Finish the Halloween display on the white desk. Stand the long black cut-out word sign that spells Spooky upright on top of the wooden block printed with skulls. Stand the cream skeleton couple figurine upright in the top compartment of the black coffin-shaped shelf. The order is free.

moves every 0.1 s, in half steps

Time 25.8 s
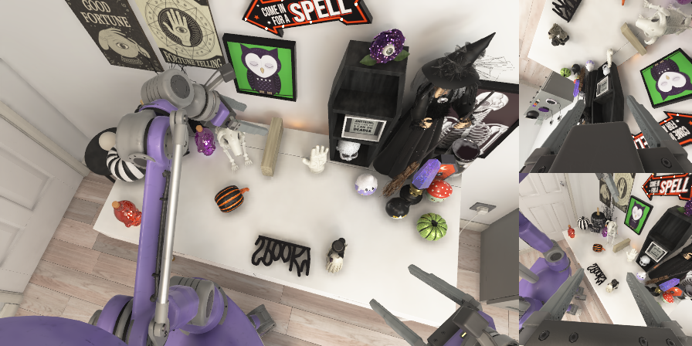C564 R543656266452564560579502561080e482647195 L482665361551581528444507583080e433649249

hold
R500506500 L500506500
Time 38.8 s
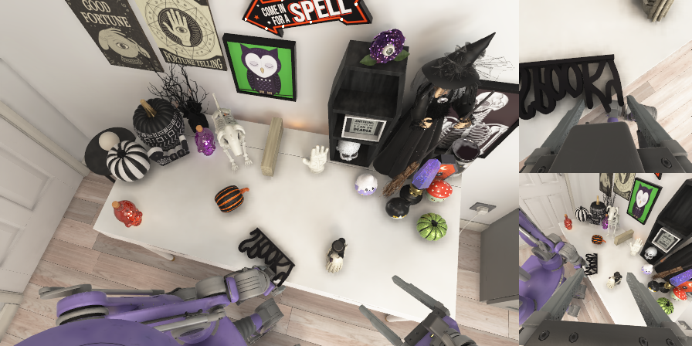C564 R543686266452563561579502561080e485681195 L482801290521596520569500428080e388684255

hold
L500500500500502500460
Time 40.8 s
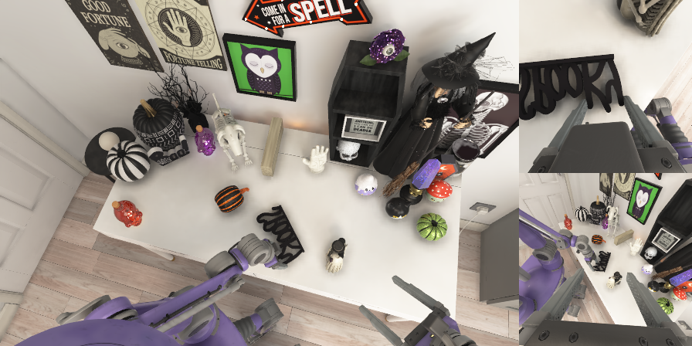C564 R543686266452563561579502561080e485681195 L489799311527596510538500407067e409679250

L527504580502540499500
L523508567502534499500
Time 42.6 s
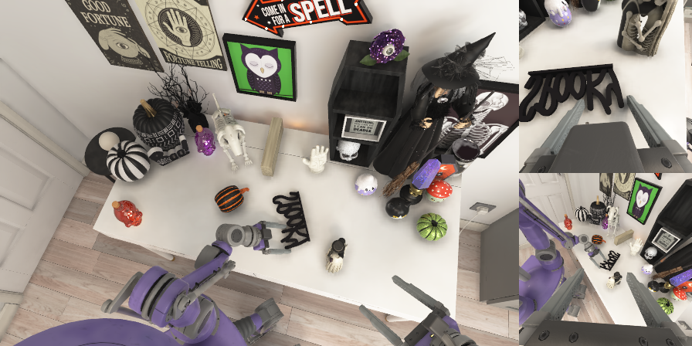C564 R543686266452563561579502561080e485681195 L494800324570571512516500401080e431679265

L502500499503500488500
hold
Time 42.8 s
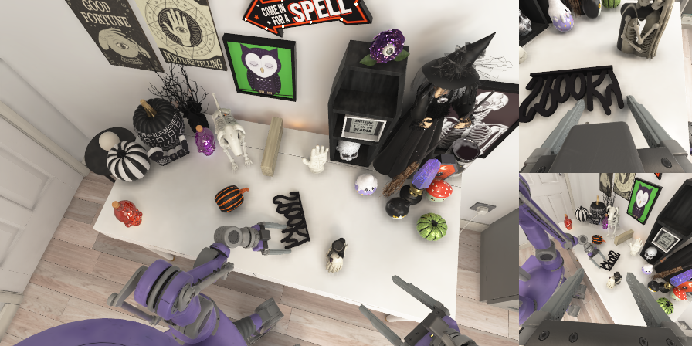C564 R543686266452563561579502561080e485681195 L494800324572568513516501401080e433679268

hold
hold
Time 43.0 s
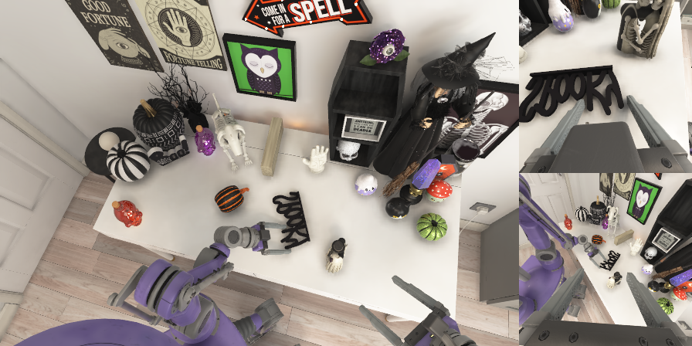C564 R543686266452563561579502561080e485681195 L494800324572568512516501401080e433679268

L501502502
L501502502498500501460
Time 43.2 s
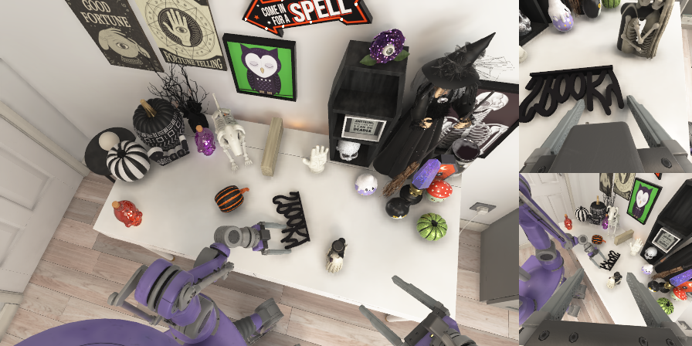C564 R543686266452563561579502561080e485681195 L494800324572568512516500401080e434679269

L501502502500500500460
L500502500500500500460
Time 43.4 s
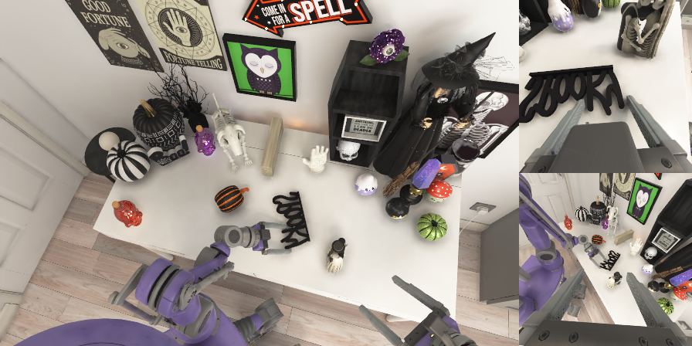C564 R543686266452563561579502561080e485681195 L494800324572568512516500401072e434679269

hold
L501500502500500500460
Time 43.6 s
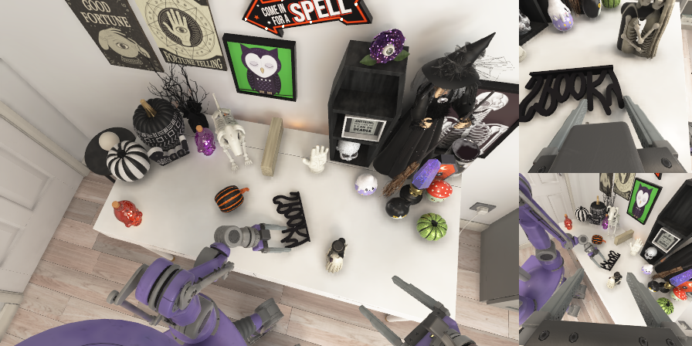C564 R543686266452563561579502561080e485681195 L494801324572568512516500401067e434679269

L501500502500500500490
L500500500500500500490
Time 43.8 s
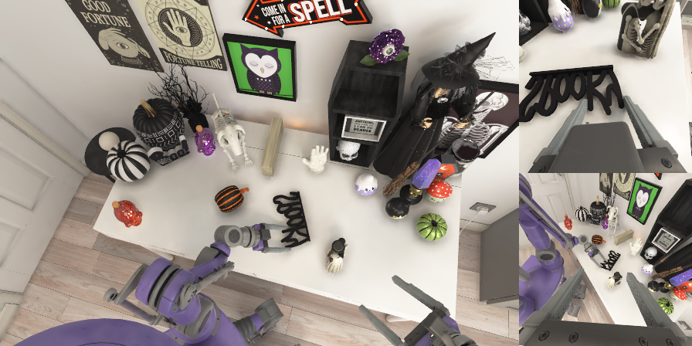C564 R543686266452563561579502561080e485681195 L494801324572568512516500401067e434679269

L500500500500500500490
hold
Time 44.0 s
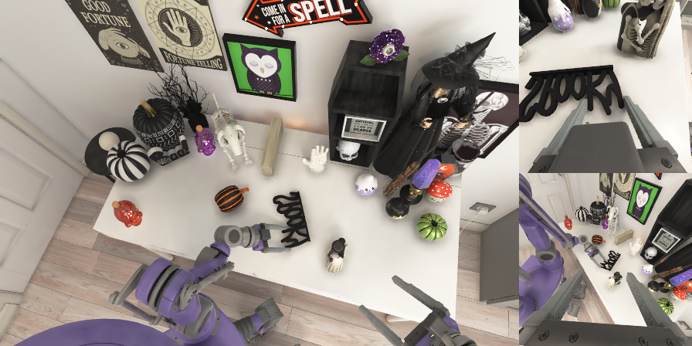C564 R543686266452563561579502561080e485681195 L494801324572568512516500401067e434679269

hold
hold
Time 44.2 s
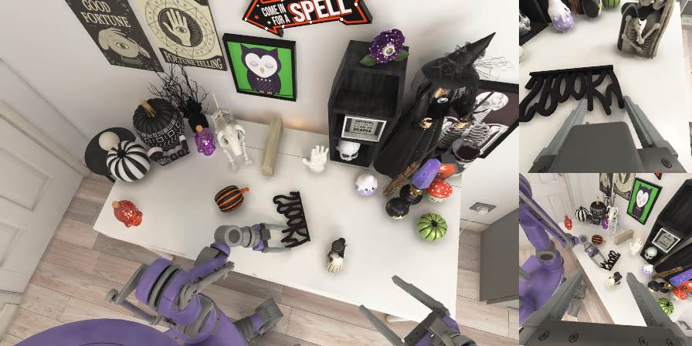C564 R543686266452563561579502561080e485681195 L494801324572568512516500401067e434679269

hold
L500496500499500507500
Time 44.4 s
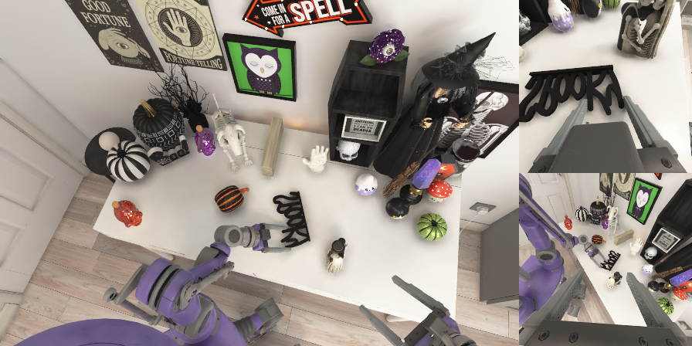C564 R543686266452563561579502561080e485681195 L494800324572568512516500401067e434679269

L500490500498500514500
L502480499495500527500
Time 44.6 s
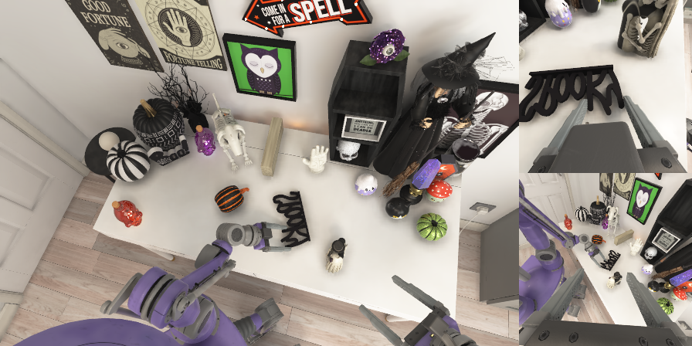C564 R543686266452563561579502561080e485681195 L494799324567574511516500401067e431678264

L502470499494500538500
L504464498494500547500
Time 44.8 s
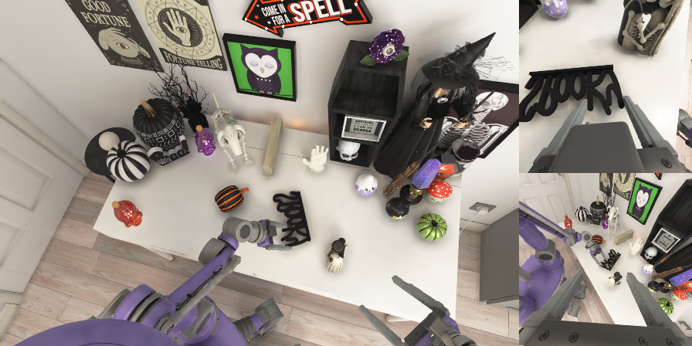C564 R543686266452563560579502561080e485681195 L495796324554584509516500401067e425678255

L504462500493500550500
L510462502492500553500
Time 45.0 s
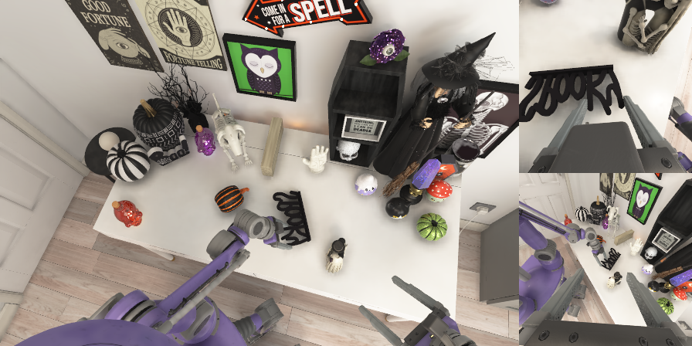C564 R543686266452563561579502561080e485681195 L495792324537593506516500401067e420678252

L512464503490500554500
L515468504492500553500
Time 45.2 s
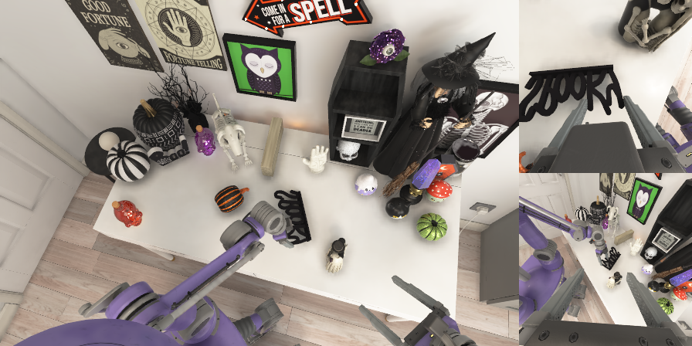C564 R543686266452564561579502561080e485681195 L497788324518598503517500401067e421678256

L518472505492500553500
L522478505491500555500
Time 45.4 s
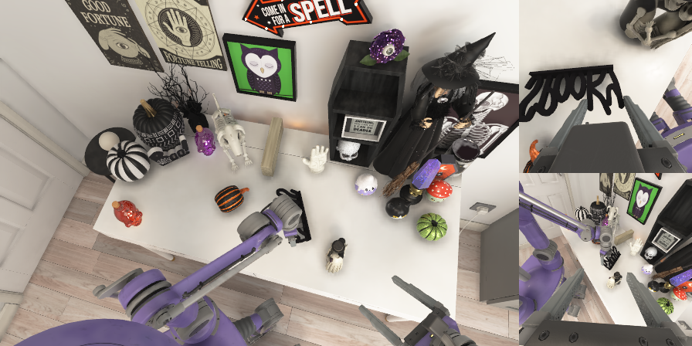C564 R543686266452564561579501561080e485681195 L499785325498600500517500401067e426678263

L524480504490502554500
L524476504491502551500
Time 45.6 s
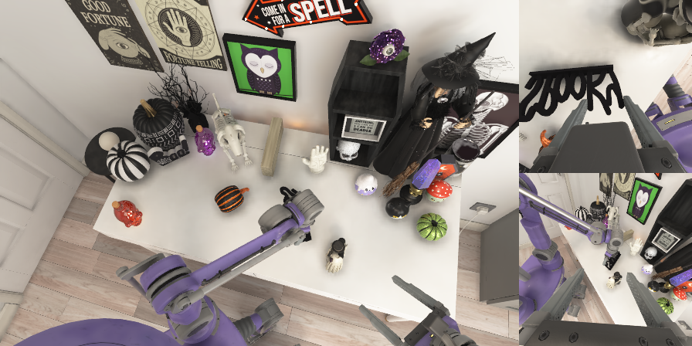C564 R543686266452564561579502561080e485681195 L501783325478598497516500401067e436680271

L519468507493502546500
L505452515496504538500
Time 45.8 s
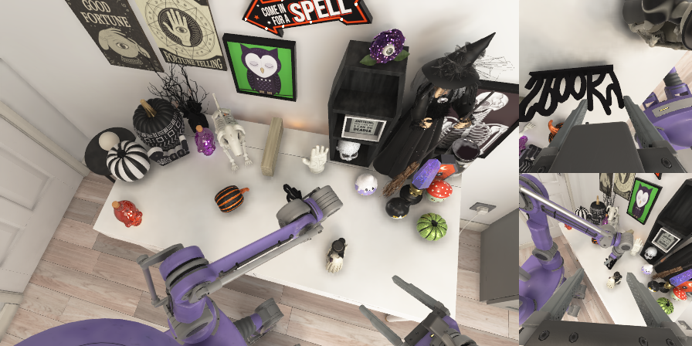C564 R543686266452564561579502561080e485681195 L503779326463593495515501401067e444682276

L492436529497506530500
L478430551499506525500
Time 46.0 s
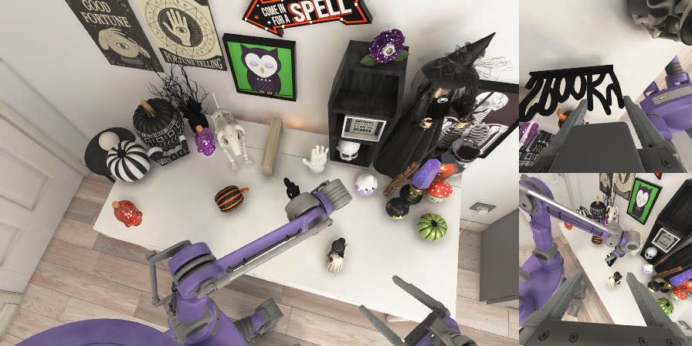C564 R543686266452563561579502561080e485681195 L502771330453588495513501401067e448684278

L468434571499508521500
L463444584500512518500
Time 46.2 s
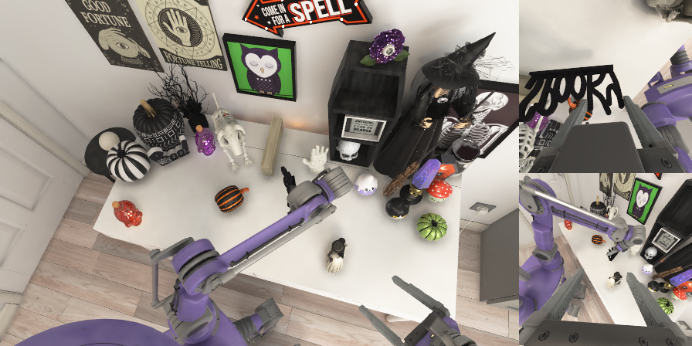C564 R543686266452563561579502561080e485681195 L498765338447585496510501400067e449685280

L463454593500514518500
L465468601502514517500
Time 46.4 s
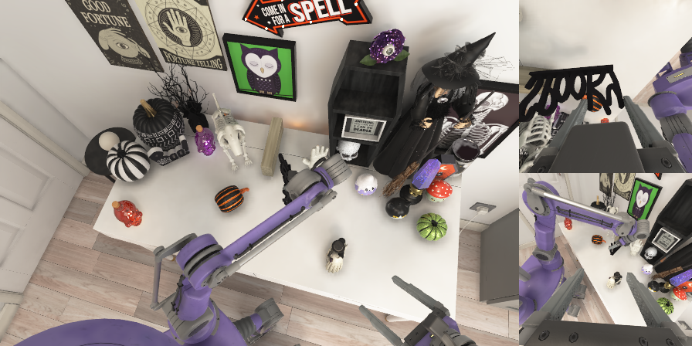C564 R543686266452563561579502561080e485681195 L494760348442581498504501400067e451687283

L464478606502514517500
L467484607501516515500
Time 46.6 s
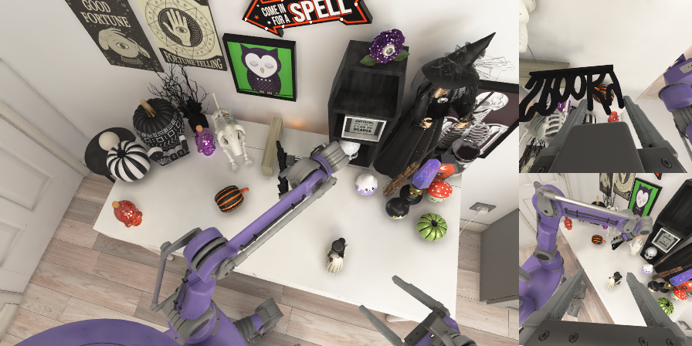C564 R543686266452563561579502561080e485681195 L490758360437578501499501400067e454689288

L469486610501518515500
L471490610501520515500
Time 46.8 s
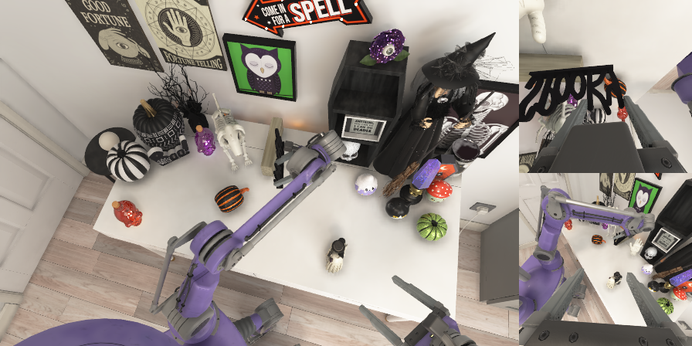C564 R543686266452563561579502561080e485681195 L487757371433574505493501400067e457692293

L472494609502520514500
L473500604502518513500
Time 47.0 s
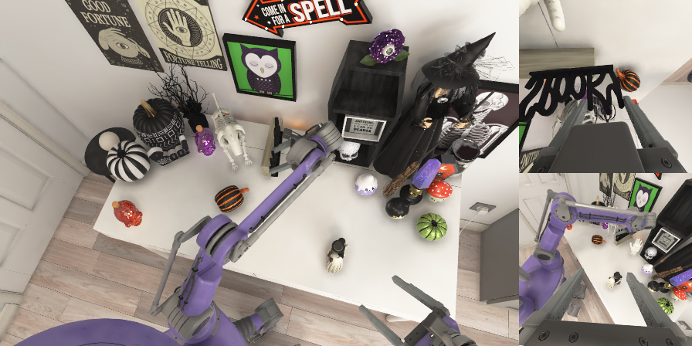C564 R543686266452563561579502561080e485681195 L484756383430570510486501401067e459696298

L474506594503516510500
L480514574501512506500
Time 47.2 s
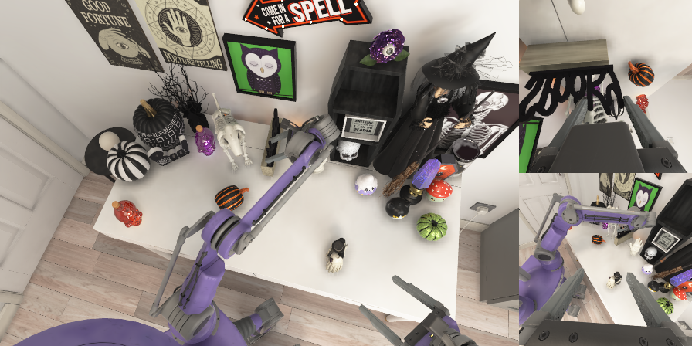C564 R543686266452563561579502561080e485681195 L481757392428568514481500402067e460700303

L487522551502506504500
L493524528501502502500
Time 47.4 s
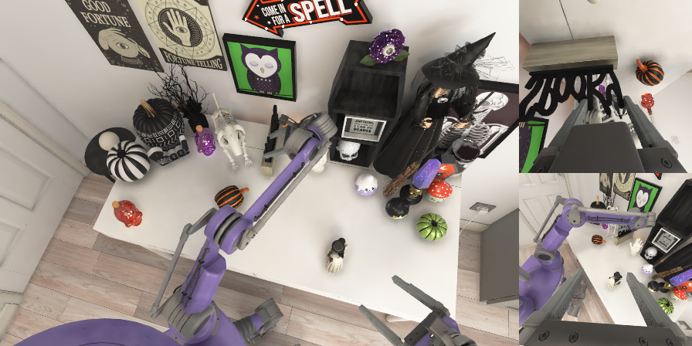C564 R543686266452563561579502561080e485681195 L480760397428567515479500402067e461702306

L499522512
L499516503
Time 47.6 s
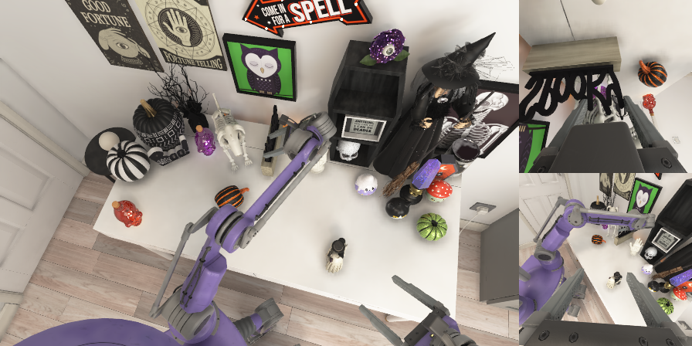C564 R543686266452563561579502561080e485681195 L480762398428567515479500402067e462703307

L500510500
hold
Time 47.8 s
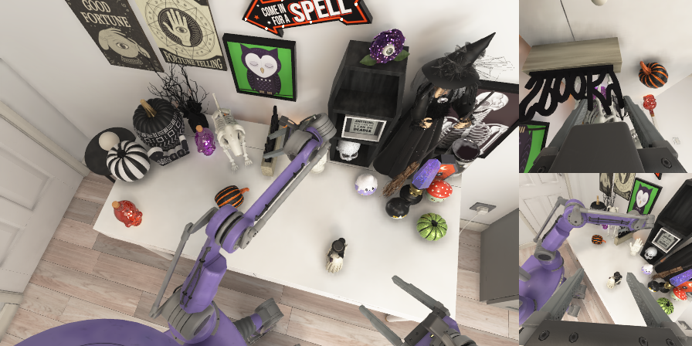C564 R543686266452563561579502561080e485681195 L480762398428567516479500402067e462703307

hold
hold
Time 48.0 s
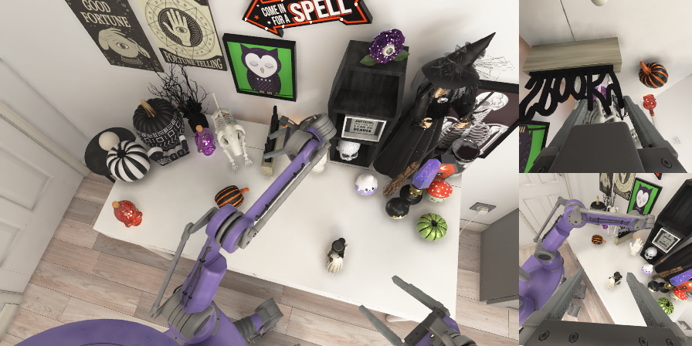C564 R543686266452563561579502561080e485681195 L480762398427567516479500402067e462703307

R505504506504506498500 L500504500500500500513
R510508515510514497500
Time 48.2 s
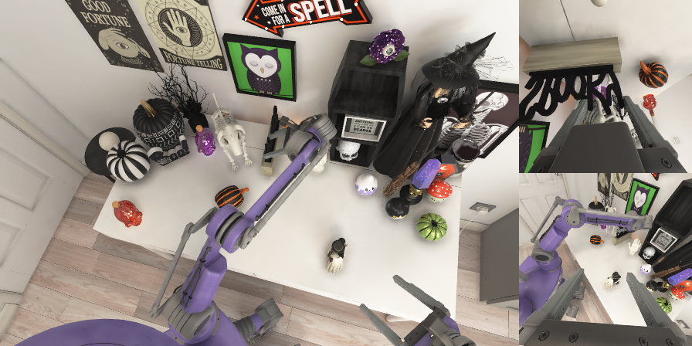C564 R543687267454563563581500559080e484681195 L480762398427566516479501402067e462704307

R516516528519526493500 L500502500499500498500
R522522541527538491500
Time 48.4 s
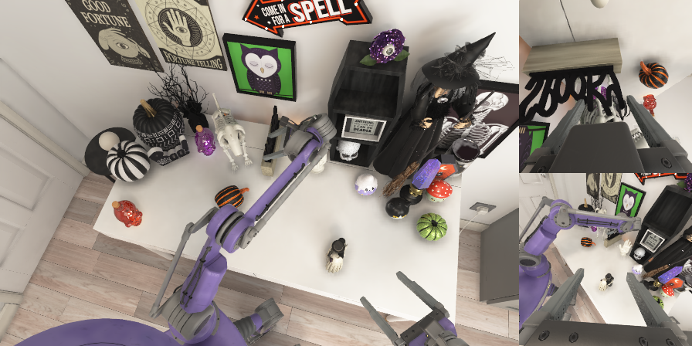C564 R545689270463558572587493549080e479679193 L480763398428567516479500402080e462704307

R525526548533546491500 L502492499
R525530552538550491500 L507484497
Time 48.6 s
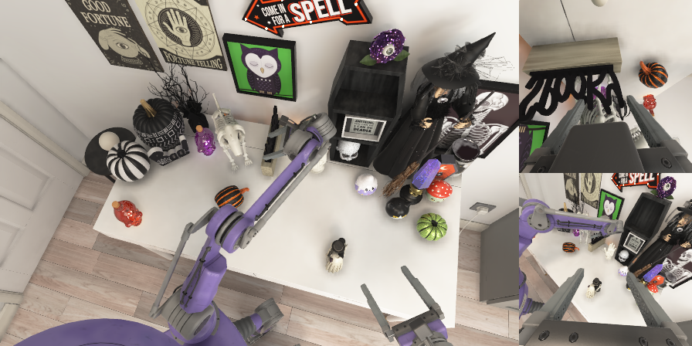C564 R548692276478549584593485532080e469678190 L480762398428567516479500402080e462703307

R520536555538550495500 L513470496
R513540556538552500500 L515454495
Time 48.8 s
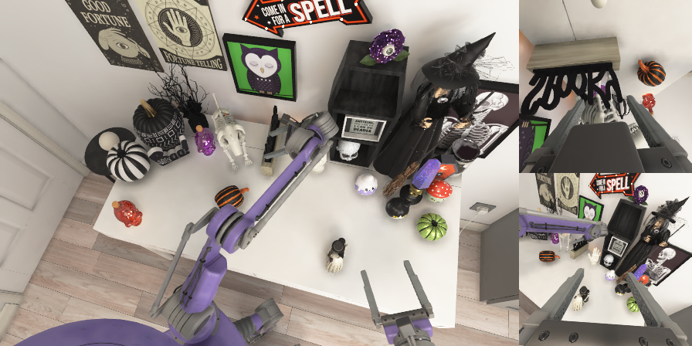C564 R550696282495537593597481513080e460678186 L482758397428567516479500402080e462704307

R505546557538552504500 L510436493
R495554558536552509500 L504422489
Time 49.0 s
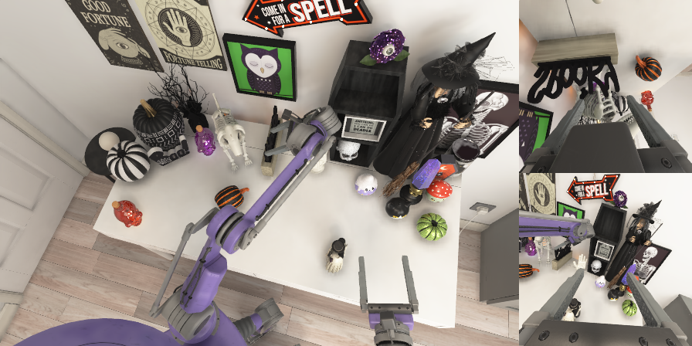C564 R550701288513524596598483491080e452679180 L483751396428567516479500402080e462703306

R480564556529550515500 L496408487
R469572555521546516500 L489402486
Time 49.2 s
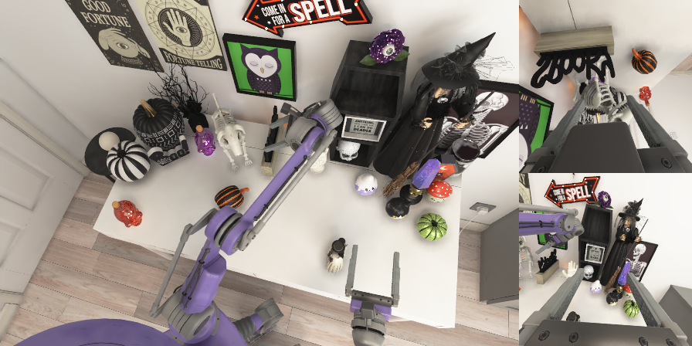C564 R548708294528515595596490473080e450680173 L482740395428567516479500402080e462702305

R461578552511542514500 L477402484
R453580549503538510500 L470406483
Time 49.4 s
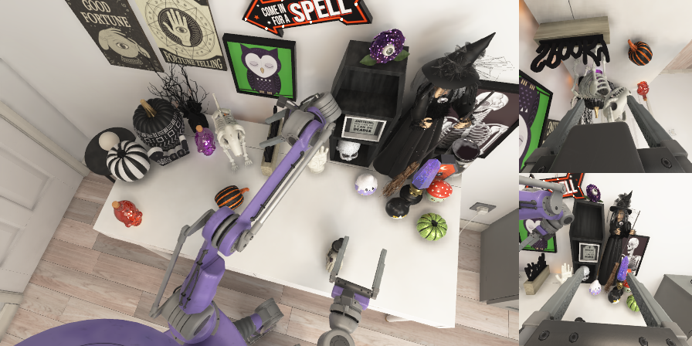C564 R544716299542514590591496459080e453680166 L480730393428568516479500402080e460701305

R447584543497538508500 L457412485
R445584538499538507500 L447418486
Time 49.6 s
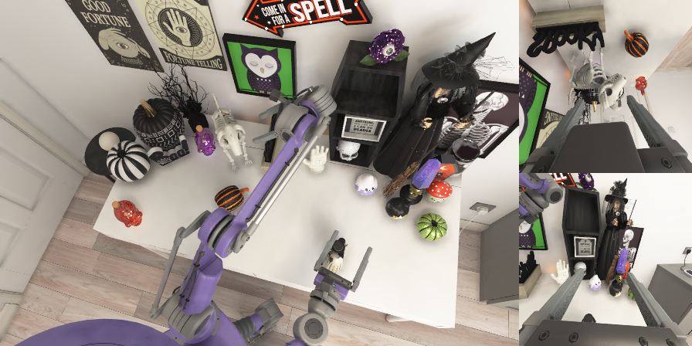C564 R538725303553516583584499446080e460680164 L475721391428568516479500402080e458699303

R447584532501540506500 L442426486
R449588527500544504500 L447436486
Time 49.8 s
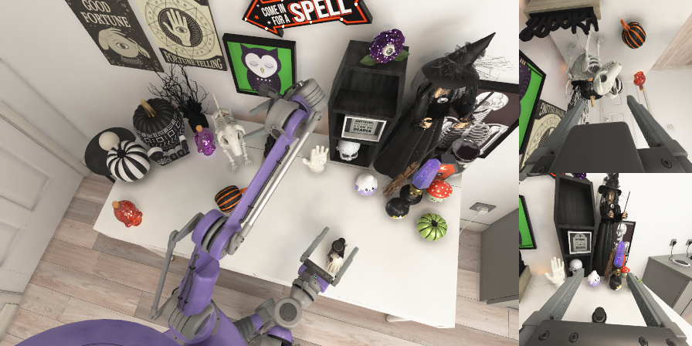C564 R532734307565516575576500435080e469680168 L469713390428568516479500402080e456696301

R454590520497548504500 L459454489
R459590515499552503500 L472472493
